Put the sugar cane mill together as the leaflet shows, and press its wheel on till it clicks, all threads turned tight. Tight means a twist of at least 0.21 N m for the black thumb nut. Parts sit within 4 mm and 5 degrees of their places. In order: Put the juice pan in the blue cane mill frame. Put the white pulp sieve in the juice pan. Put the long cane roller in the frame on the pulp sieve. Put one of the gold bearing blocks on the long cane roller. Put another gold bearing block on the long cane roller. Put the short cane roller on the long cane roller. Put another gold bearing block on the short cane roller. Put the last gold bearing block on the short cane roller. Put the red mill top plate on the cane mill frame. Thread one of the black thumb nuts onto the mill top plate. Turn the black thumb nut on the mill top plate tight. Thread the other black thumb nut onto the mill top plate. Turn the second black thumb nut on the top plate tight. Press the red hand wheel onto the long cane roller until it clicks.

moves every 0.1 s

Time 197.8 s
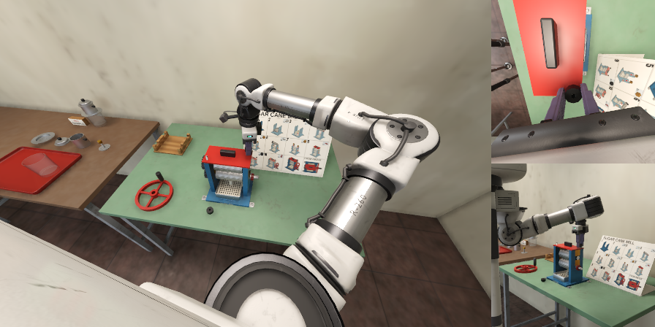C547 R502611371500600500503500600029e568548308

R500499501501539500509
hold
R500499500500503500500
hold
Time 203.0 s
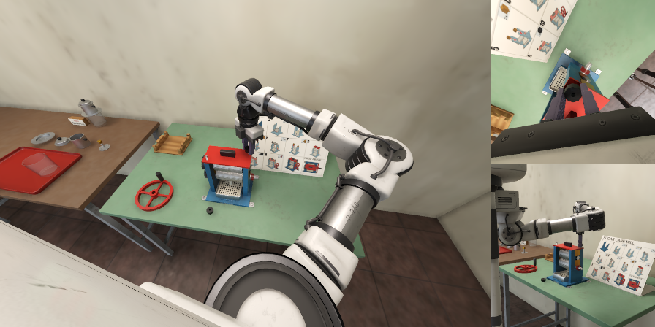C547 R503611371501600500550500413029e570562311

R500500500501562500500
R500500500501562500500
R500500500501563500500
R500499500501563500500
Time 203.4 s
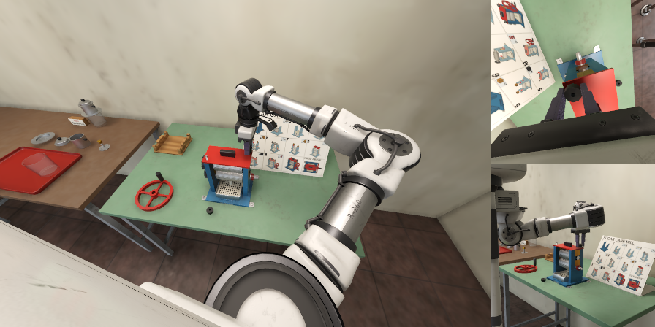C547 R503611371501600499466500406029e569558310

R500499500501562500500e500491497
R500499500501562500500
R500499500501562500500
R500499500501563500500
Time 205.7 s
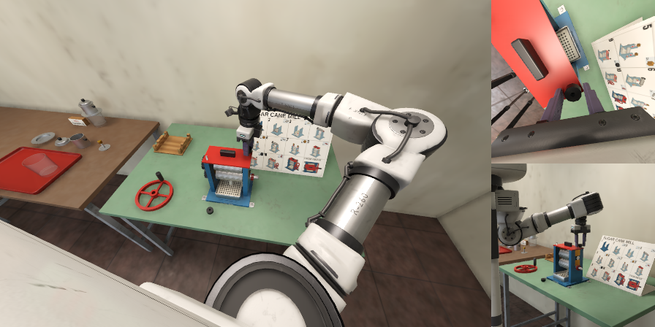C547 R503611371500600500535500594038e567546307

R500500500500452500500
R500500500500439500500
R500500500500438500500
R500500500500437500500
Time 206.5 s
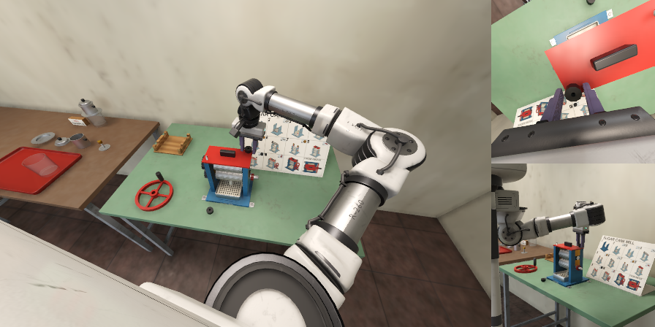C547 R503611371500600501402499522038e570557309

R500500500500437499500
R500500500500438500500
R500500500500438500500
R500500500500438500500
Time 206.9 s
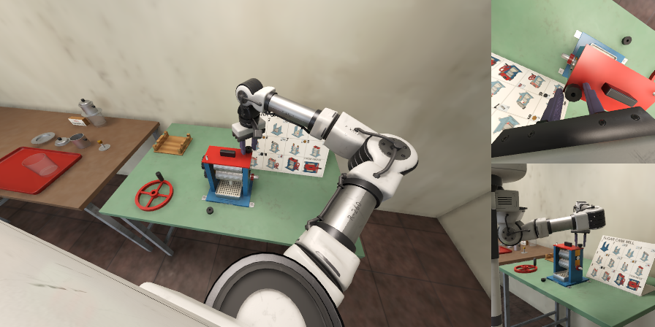C547 R503611371500600500420500440038e570561310

R500500500500437500500e500513503
R500500500500437500500
R500500500500438499500
R500500500500438499500
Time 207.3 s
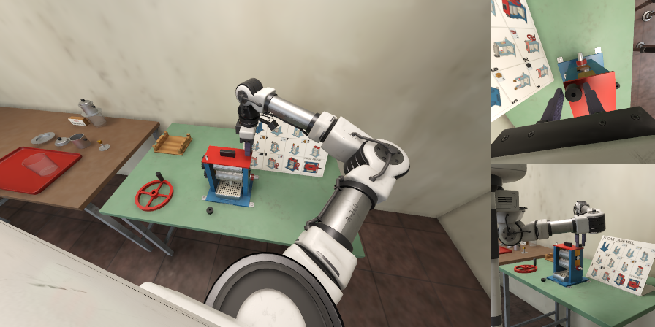C547 R503611371500600500484500401038e570565311

R500500500500438500500
R500500500500438500500
R500500500500438500500e500495499
R500500500500437500500
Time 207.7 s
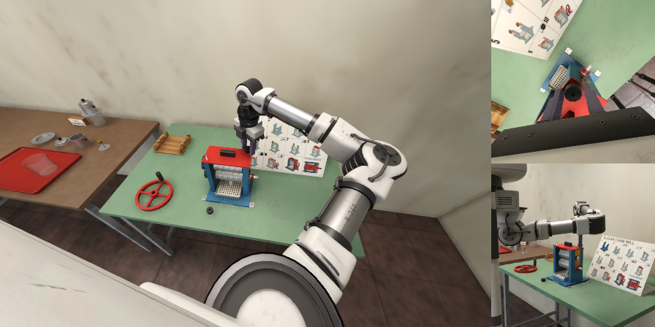C547 R503611371500600500573500432038e570566311

R501500500500437500500
R500500500500438500500
R500500500500438499500
R500500500500438499500
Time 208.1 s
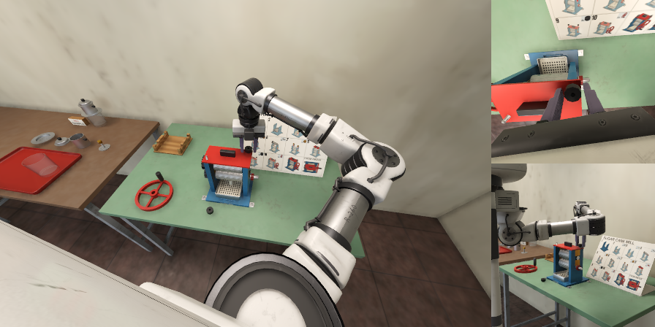C547 R503611371500600500599500512038e570567311

R500500500500441500462
R500500500500461500500
R500500500
hold
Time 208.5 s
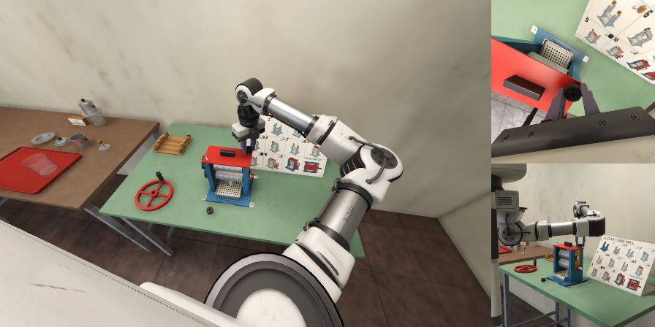C547 R503611371500600500584500554028e570569312

hold
hold
R500500500500504500500
R500500500500524500500
R500500500500546500500
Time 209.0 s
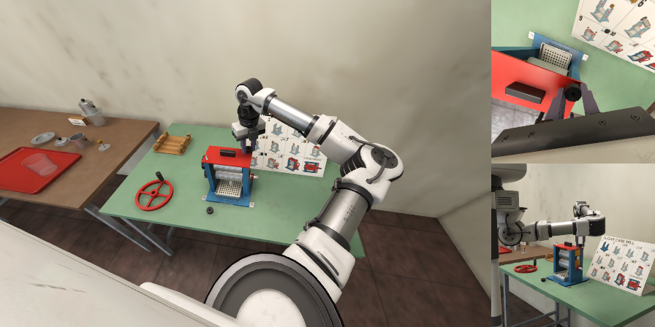C547 R503611371500600500594500535028e570569312

R500500500500559500500
R500500500500562500500
R500500500500563500500
R500500500500563500500
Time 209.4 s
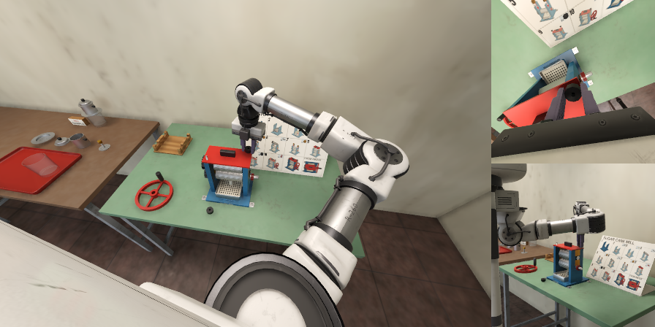C547 R503611371500600500588500452028e570565311

R500500500500563500500
R500500500500562500500
R500500500500562500500
R500500500500562500500
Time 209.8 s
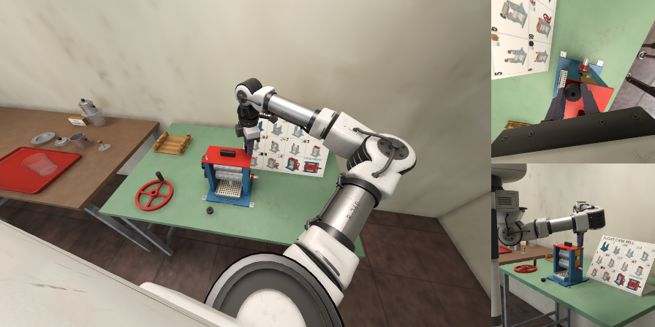C547 R503611371500600500520500402028e570561310

R500500500500563500500
R500500500500563500500e501492497
R500499500500562500500
R500499500500562500500
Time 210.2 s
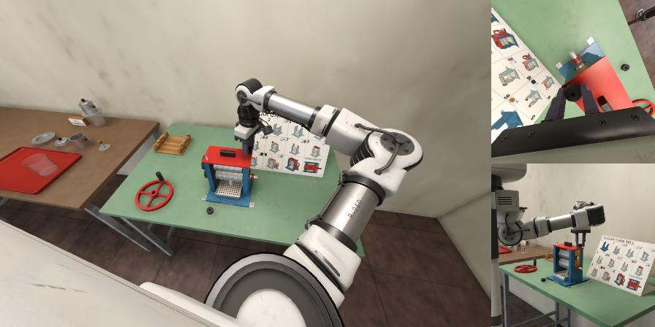C547 R503611371500600500438500422028e569558310

R500499500501562500500
R500499500501563500500
R500499500500563500500
R500499500500562500500
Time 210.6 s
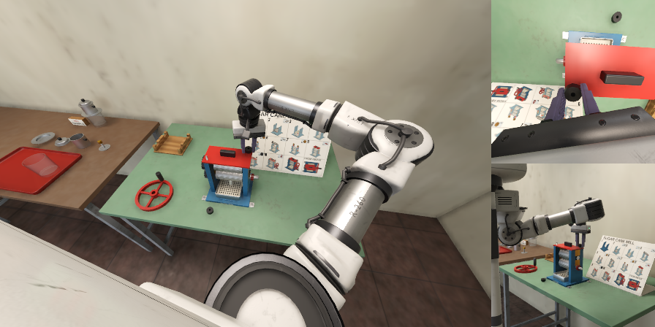C547 R503611371500600500400500498028e569552308

R500499500501562500500
R500499500501562500500
R500499500500563500500e501500499
R500499500500563501500
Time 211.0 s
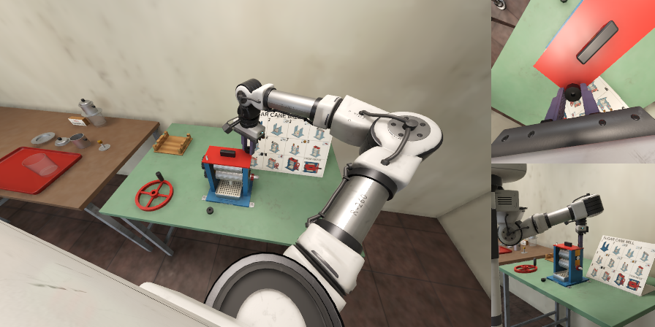C547 R503611371500600500434500575028e568547307

R500499500501562501500e501503500
R500499500501562500500e501502500
R500499500500562500500
R500499500501559500510
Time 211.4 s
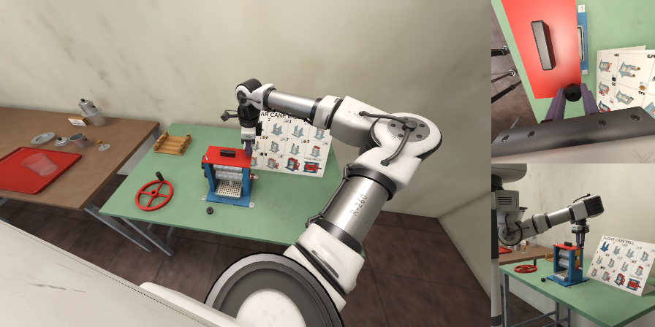C547 R503611371500600500513500599028e568548307

R500499500501539500500
hold
hold
R500499500500500500500
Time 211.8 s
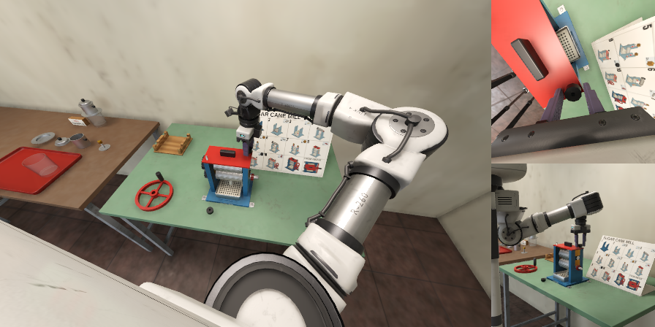C547 R503611371500600501536499593038e567545307

hold
hold
hold
R500500500500476500500
R500500500500451500500
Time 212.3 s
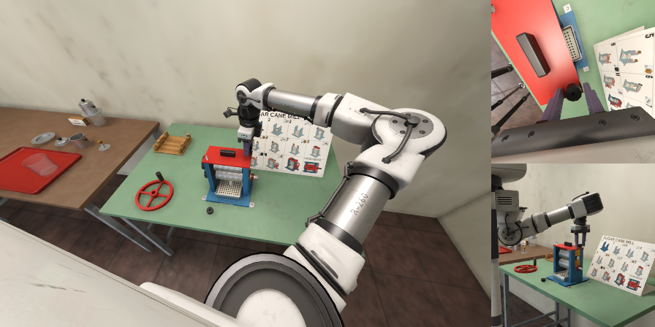C547 R503611371500600500517500599038e567546307

R500500500500438500500e505519504
R500500500500438500500
R500500500500438500500
R500500500500438499500
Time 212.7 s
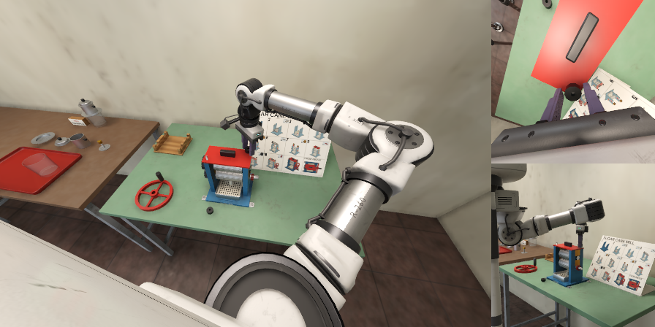C547 R503611371499600500444500583038e569553308

R500500500500438499500
R500500500500438500500
R500500500500437500500
R500500500500437500500
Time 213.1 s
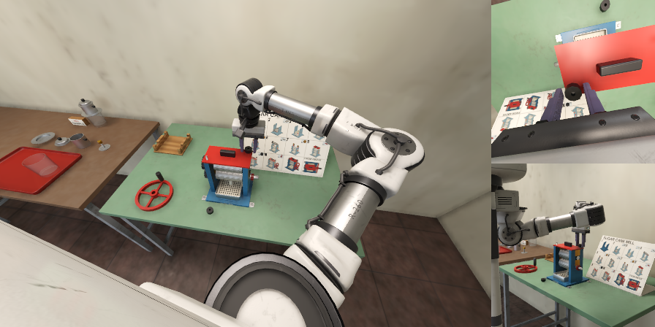C547 R503611371500600500401500511038e570557309

R500501500500438500500e501514503
R500500500500438500500
R500500500500438500500
R500500500500437500500
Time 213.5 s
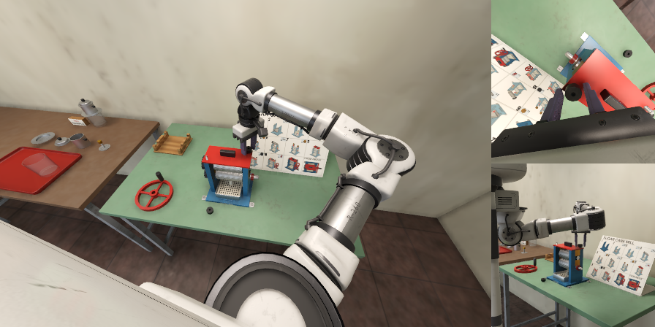C547 R503611371500600500427500431038e570562310

R500500500500438500500
R500500500500438500500
R500500500500438499500
R500500500500437499500
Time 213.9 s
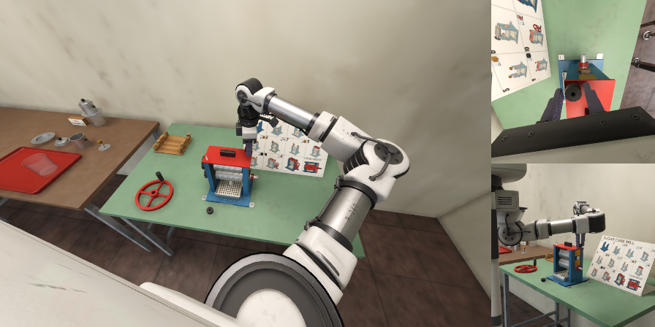C547 R503611371500600500516500401038e570565311

R500500500500437500500e500511502
R500500500500438500500e500500500
R500501500500438500500e501494498
R500500500500438500500
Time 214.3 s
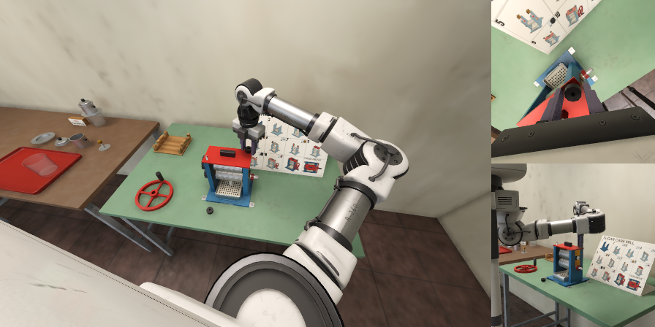C547 R503611371500600500586500449038e570566311

R500500500500438500500
R500500500500438500500
R500500500500437499500
R500500500500441499462
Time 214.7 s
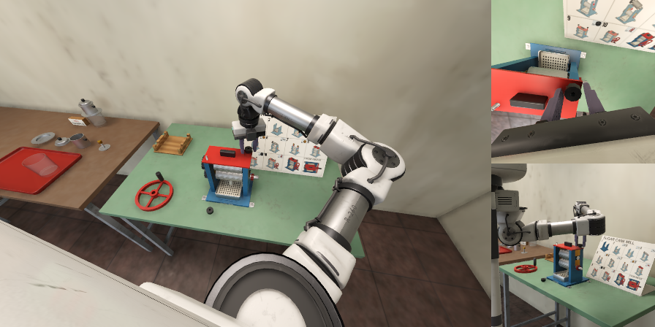C547 R503611371500600501594500533038e570568311

R500500500500462500500
R500500500500484500500
hold
hold
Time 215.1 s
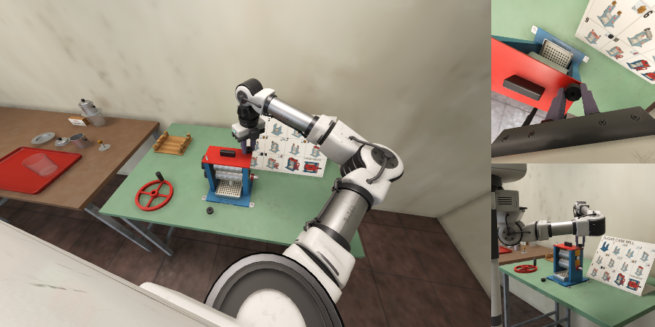C547 R503611371500600501584500554027e570569312

hold
R500500500500505500500
R500500500500525500500
R500500500500547500500
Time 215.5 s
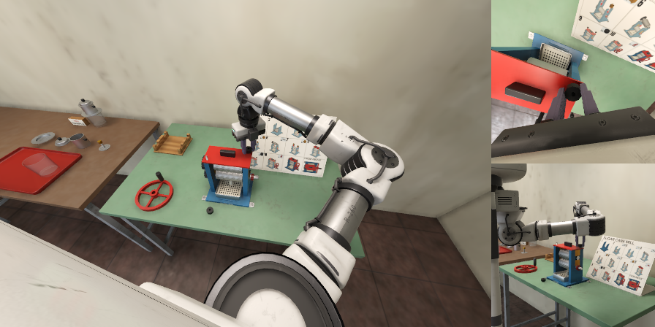C547 R503611371500600501594500535027e570568312

R500500500500559500500
R500500500500562500500
R500500500500562501500
R500500500500562501500
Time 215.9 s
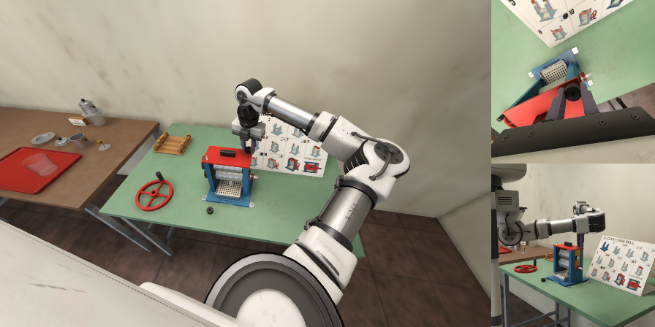C547 R503611371500600500588500452027e570565311

R500500500500562500500
R500499500500563500500e501495498
R500499500501563500500
R500499500501562500500
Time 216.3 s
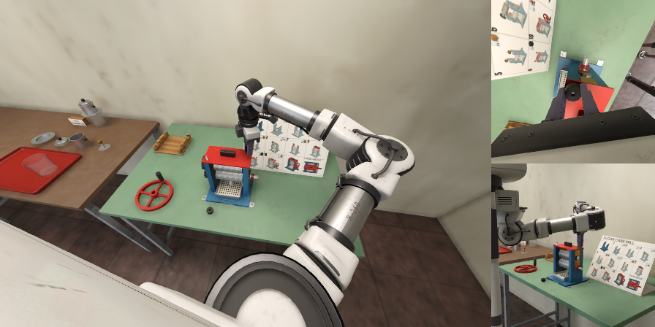C547 R503611371500600500519500402027e570562310

R500499500500562500500
R500499500500562500500
R500499500500563500500
R500499500500563500500
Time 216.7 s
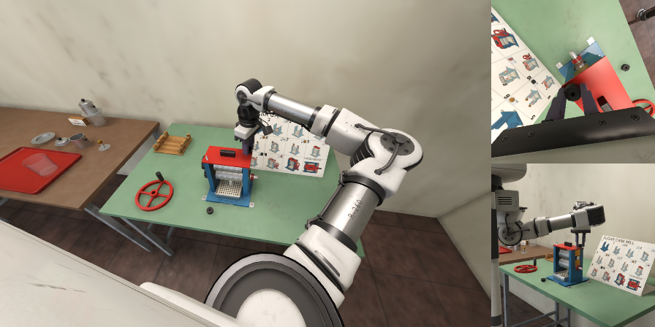C547 R503611371500600500438500422027e570558310

R500499500501562500500
R500499500501562500500
R500499500500562500500
R500499500500563501500
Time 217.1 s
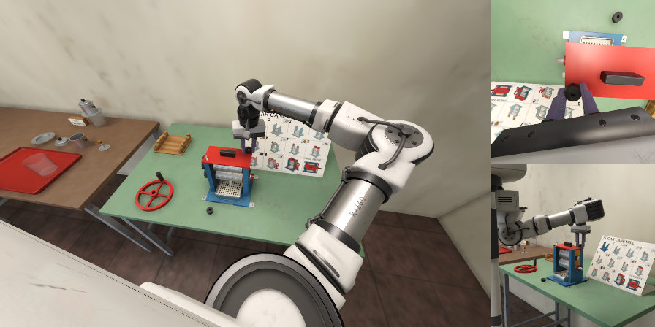C547 R503611371500600500400500497027e569552308

R500499500500563501500
R500499500500563501500e498489497
R500499500500562501500e501500499
R500499500501562501500
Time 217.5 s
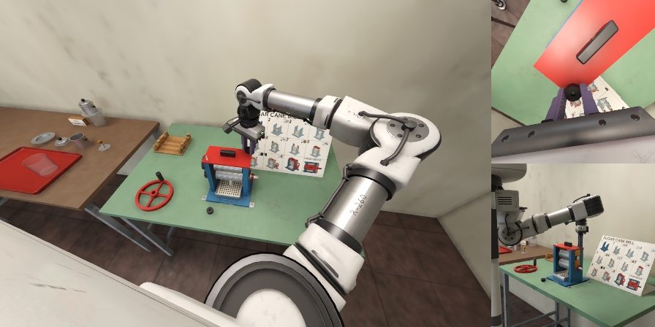C547 R503611371500600500433500575027e568548308

R500499500501562501500e501500499
R500499500501563501500e501503500
R500499500501563500500
R500499500501558500511
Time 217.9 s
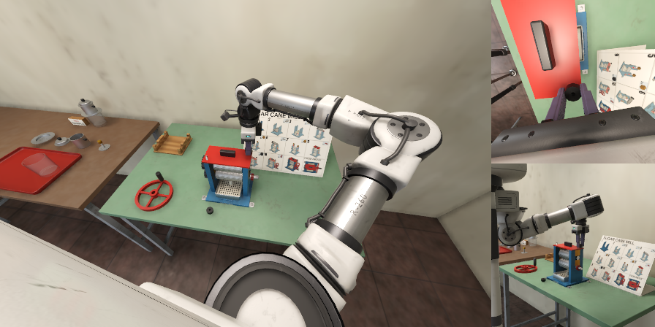C547 R503611371500600500514500599027e568548307

R500498500501538500500
R500498500501516500500
hold
R500499500
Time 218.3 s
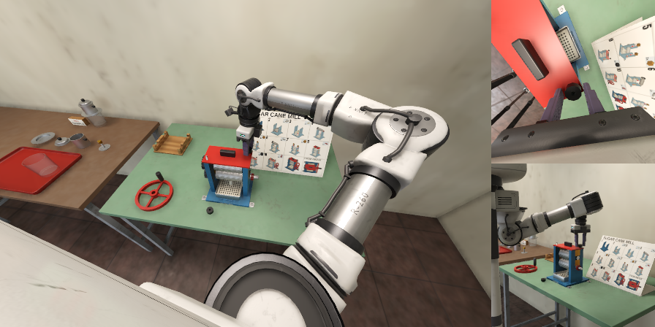C547 R503611371500600500537500593038e567545307

hold
hold
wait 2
R500500500500477500500
R500500500500454500500e505516503
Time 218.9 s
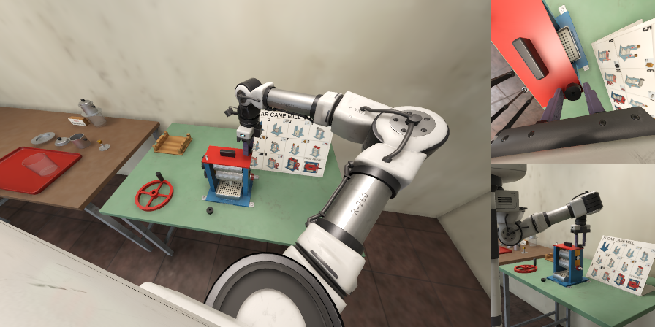C547 R503611371500600501527499596038e567545307

R500501500500441500500
R501501500500440499500
R500500500500440499500
R500499500500440499500
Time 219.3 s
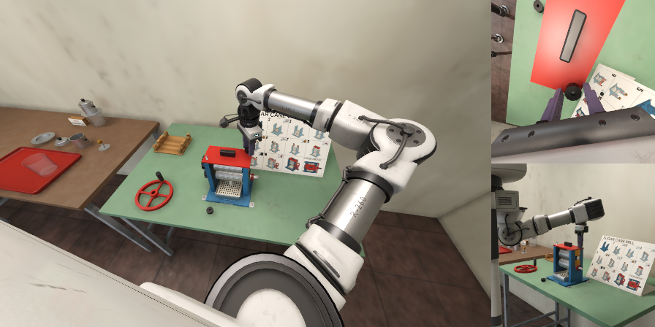C547 R503611371500600501447500585038e569552308

R500500500500440500500
R500500500500440500500
R500500500500440499500
R500500500500440499500e501515504
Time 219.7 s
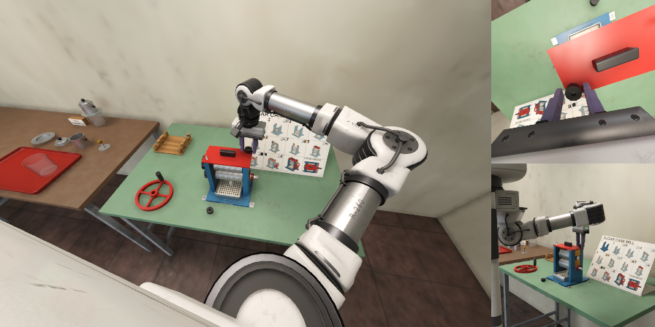C547 R503611371500600501402500518038e570556309

R500500500500440500500
R500501500499440500500
R500500500500440499500
R499500500500440499500
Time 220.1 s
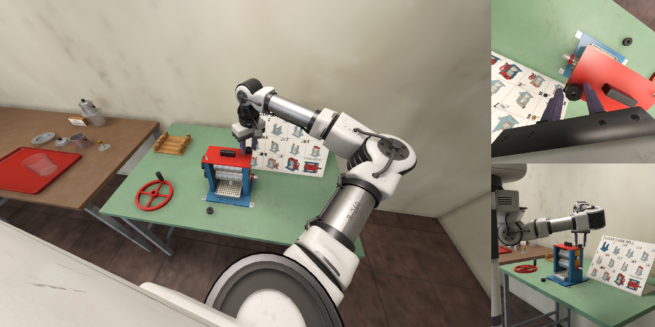C547 R503611371500600500421500439038e570562310

R500500500500440500500
R500500500500440500500
R500500500500440500500
R500500500500440499500
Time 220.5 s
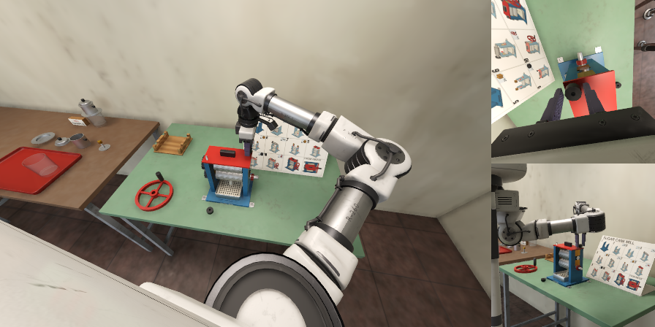C547 R503611371500600501482501402038e570565311

R500500500500440499500
R500500500500440500500e500511502
R500500500499440500500e500506501
R500501500499440499500e500494499
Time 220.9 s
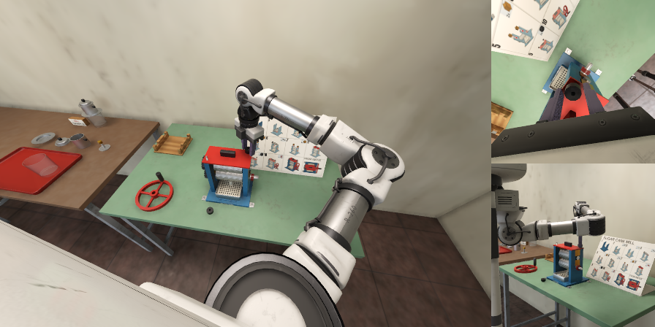C547 R503611371500600501569501428038e570568311

R500500500500440499500
R500499500500444500462
R500500500500463500500
hold
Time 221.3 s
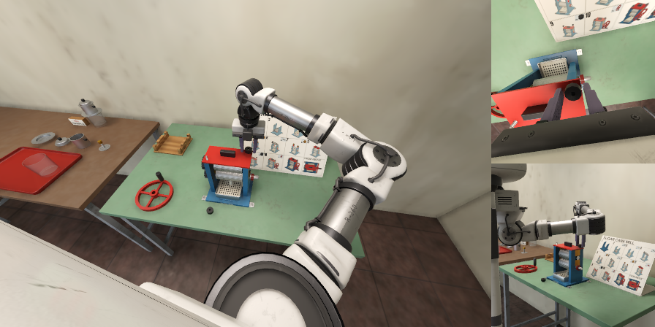C547 R503611371500600501600500492038e570567311

R500500500500497500500
hold
hold
R500500500500504500500
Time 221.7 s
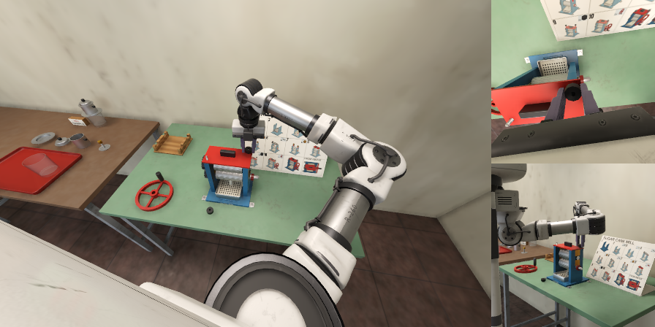C547 R503611371500600501600500494028e570567311

R500500500500523500500
R500500500500544500500
R500500500500556501500
R500500500500558501500
